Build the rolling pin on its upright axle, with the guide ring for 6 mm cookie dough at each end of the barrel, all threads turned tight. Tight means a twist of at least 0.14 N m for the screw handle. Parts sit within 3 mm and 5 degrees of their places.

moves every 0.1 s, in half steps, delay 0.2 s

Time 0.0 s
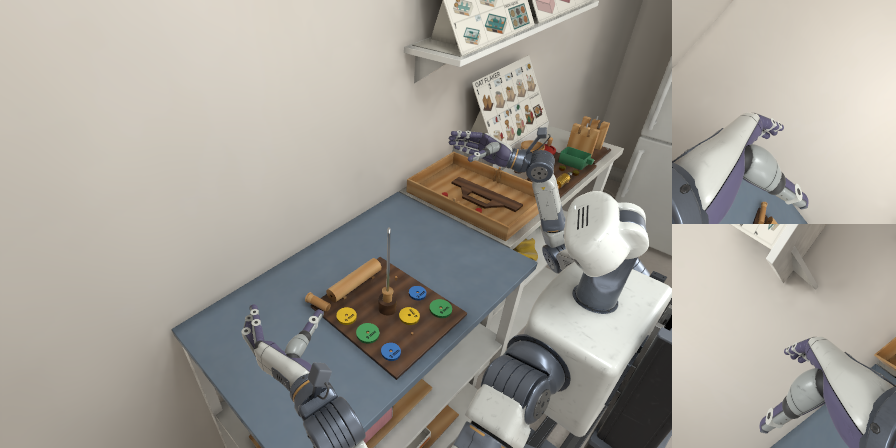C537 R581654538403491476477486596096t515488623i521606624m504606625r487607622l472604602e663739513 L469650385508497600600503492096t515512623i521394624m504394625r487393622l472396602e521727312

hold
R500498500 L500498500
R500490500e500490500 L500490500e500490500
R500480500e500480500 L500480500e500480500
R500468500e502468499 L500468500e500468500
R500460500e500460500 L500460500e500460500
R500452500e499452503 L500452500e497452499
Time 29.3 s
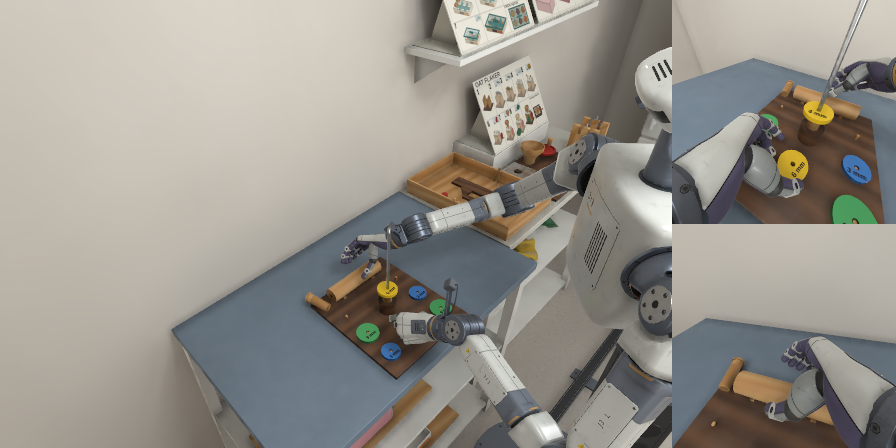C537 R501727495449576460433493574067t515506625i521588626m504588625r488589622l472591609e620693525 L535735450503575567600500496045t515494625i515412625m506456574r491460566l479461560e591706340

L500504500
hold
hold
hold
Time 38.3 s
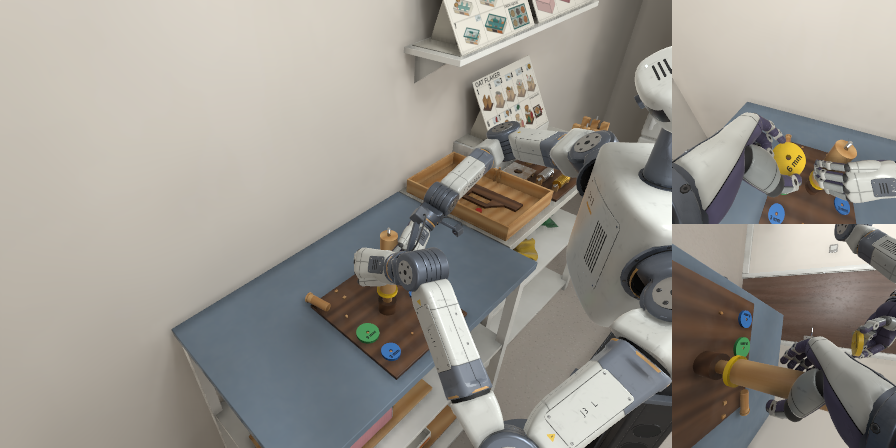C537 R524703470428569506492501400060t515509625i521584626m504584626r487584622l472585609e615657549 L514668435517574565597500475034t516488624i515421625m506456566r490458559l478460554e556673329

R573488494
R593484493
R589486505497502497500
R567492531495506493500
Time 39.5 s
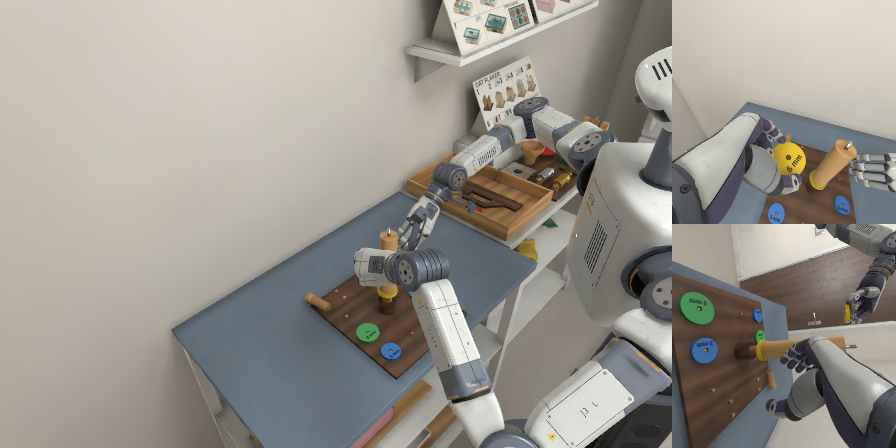C537 R532704497443582506475491404059t515510625i521584626m504584626r487584622l472585609e630645555 L514668435517574565597500475034t516488624i515421625m506456566r490458559l478460554e556673329

R372522507485518478500e384542458
R372524482485518478500e375540444
R378524458486518480500e375530434
R385526438488518479500
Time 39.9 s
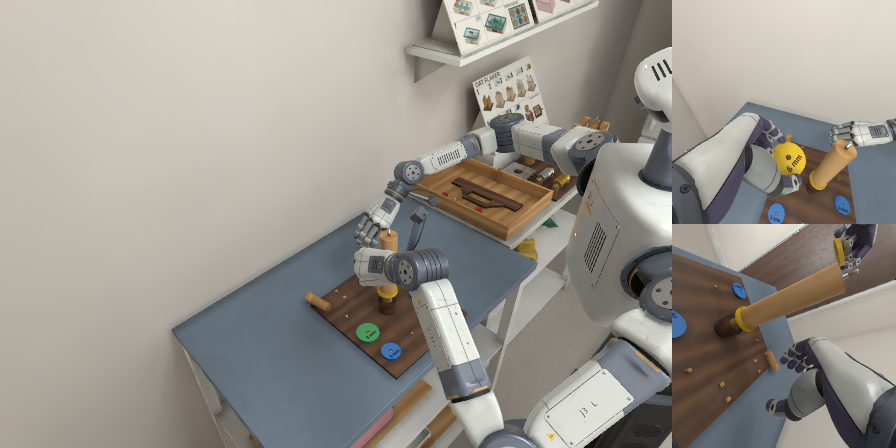C537 R507709502458591502462485409059t515510625i521584626m504584626r487584622l472585609e607654547 L514668435517574565597500475034t516488624i515421625m506456566r490458559l478460554e556673329

R394530422489516481500
R405540412489514483500
R421552414491514486500
R440562426493512488500
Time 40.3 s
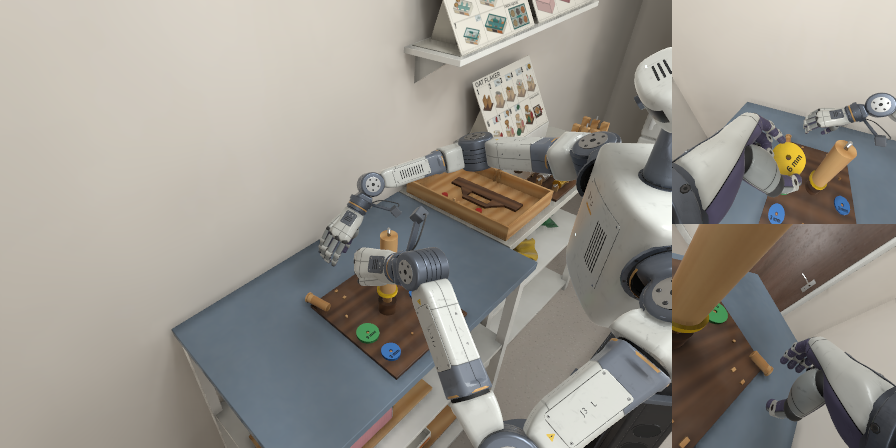C537 R485715489472596497450483415059t515510625i521584626m504584626r487584622l472585609e583660529 L514668435517574565597500475034t516488624i515421625m506456566r490458559l478460554e555673329

R461566448494510489500
R481558471
R494542489
R499524498
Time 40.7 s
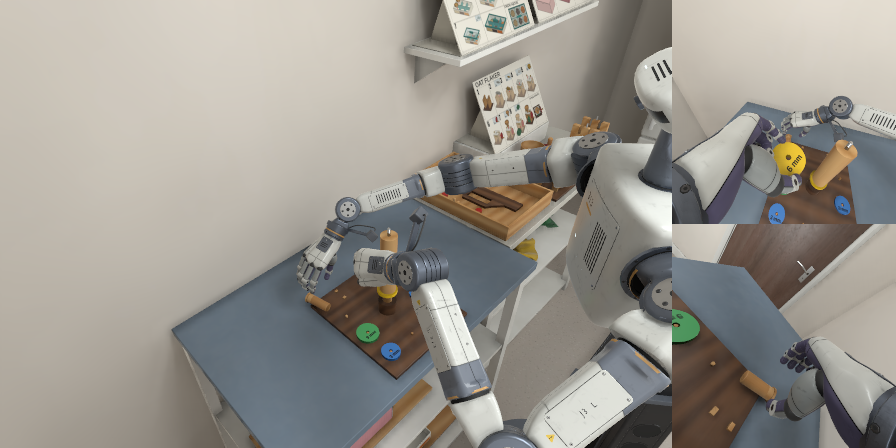C537 R474727475480598493442483420059t515510625i521584626m504584626r487584622l472585609e573665511 L514668435517574565597500475034t516488624i515421625m506456566r490458559l478460554e555673329

R501512502
R500506500
R499504498
hold
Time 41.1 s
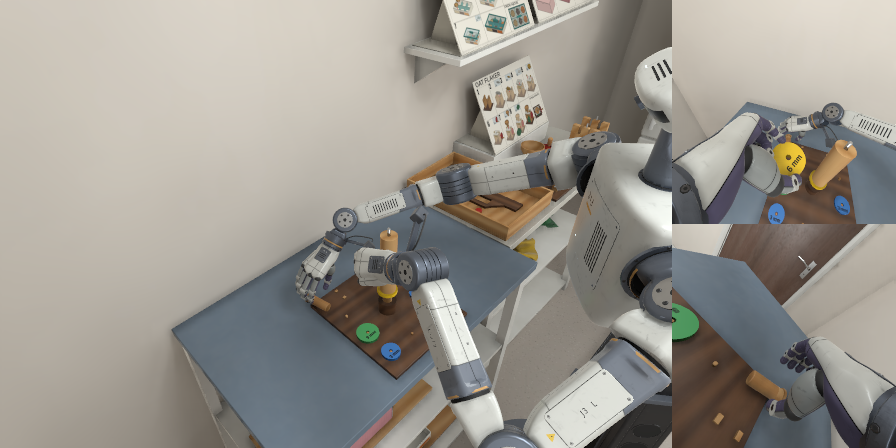C537 R473731475480598494442483420059t515510625i521584626m504584626r487584622l472585609e572667509 L514668435517574565597500475034t516488624i515421625m506456566r490458559l478460554e556673329

hold
hold
hold
Rt500496500i500505500m500502500r500496499
Rt500489501i501513501m501509501r500481492l502487500
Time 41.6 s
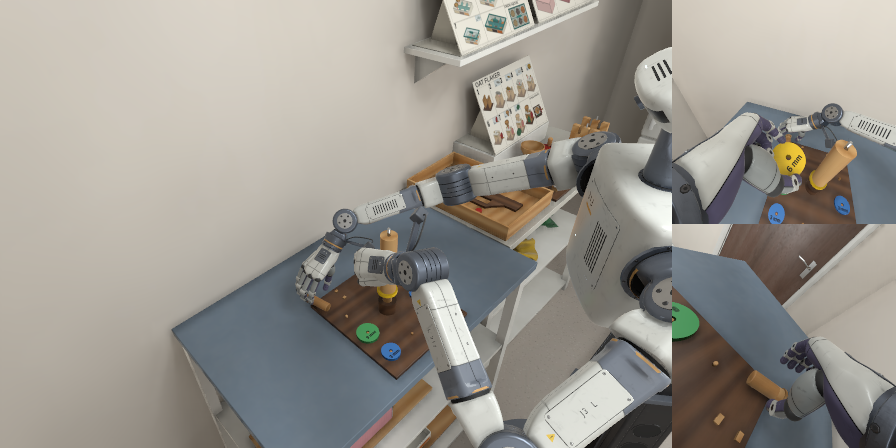C537 R473732475480598494442483420059t515510625i521584626m504584626r487584622l472585609e572667509 L514668435517574565597500475034t516488624i515421625m506456566r490458559l478460554e556673329

Rt500482499i502516500m502517500r502460471l505464490
Rt500482498i502513499m502519500r502462454l507454466
Ri502509498m502514499r503477455l504468453
Rm501507499l502489464
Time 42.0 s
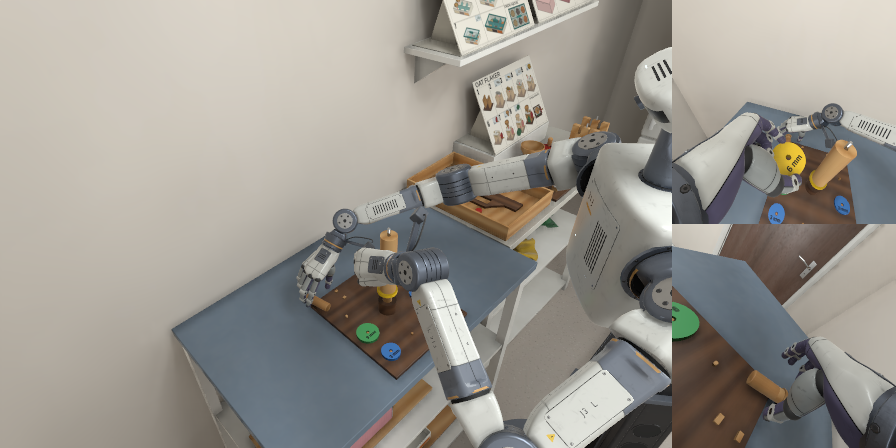C537 R473732475480598494442483420091t515494624i523600626m505599626r489546594l477550598e572667509 L514668435517574565597500475034t516488624i515421625m506456566r490458559l478460554e556673329

Ri500503499r500500490l500500485
Rr500501497l501500497
Rr500500498l501500498
Rr500500499
hold
